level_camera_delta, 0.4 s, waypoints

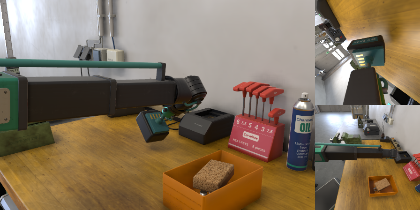R 0 341 1009, -51 66 55, 34 74 -58, 0. Camera 444, 0 27 96, 100 1 0

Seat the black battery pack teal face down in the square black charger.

R501510560545479530500
